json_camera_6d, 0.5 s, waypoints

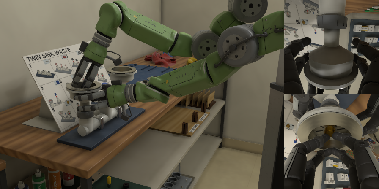R -203 -32 1075, -46 87 17, 21 29 -93, 5, tips 15 -11 147, 18 9 147, -18 4 146, -18 -5 145. L -184 13 1092, -93 10 34, -30 29 -91, 82, tips 18 49 147, 18 -49 147, -18 -52 146, -18 51 147. Base. Camera 492, 0 -95 -31
{"right": {"position": [-0.203, -0.032, 1.075], "rotation": [0.863, 0.393, 0.318, 0.210, 0.294, -0.932], "gripper": 0.005, "thumb": [0.015, -0.011, 0.147], "index": [0.018, 0.009, 0.147], "middle": [-0.018, 0.004, 0.146], "ring": [-0.018, -0.005, 0.145]}, "left": {"position": [-0.184, 0.013, 1.092], "rotation": [0.192, 0.953, 0.235, -0.300, 0.285, -0.910], "gripper": 0.082, "thumb": [0.018, 0.049, 0.147], "index": [0.018, -0.049, 0.147], "middle": [-0.018, -0.052, 0.146], "ring": [-0.018, 0.051, 0.147]}, "base": [0.000, 0.000, 0.000]}

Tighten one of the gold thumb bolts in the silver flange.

{"right": {"position": [-0.204, -0.038, 1.077], "rotation": [0.878, 0.431, 0.206, 0.073, 0.306, -0.949], "gripper": 0.011, "thumb": [0.018, -0.016, 0.146], "index": [0.018, 0.016, 0.146], "middle": [-0.018, 0.016, 0.146], "ring": [-0.018, -0.016, 0.146]}, "left": {"position": [-0.184, 0.013, 1.091], "rotation": [0.192, 0.952, 0.239, -0.290, 0.288, -0.913], "gripper": 0.082, "thumb": [0.018, 0.049, 0.147], "index": [0.018, -0.049, 0.147], "middle": [-0.018, -0.009, 0.139], "ring": [-0.018, 0.009, 0.139]}, "base": [0.000, 0.000, 0.000]}
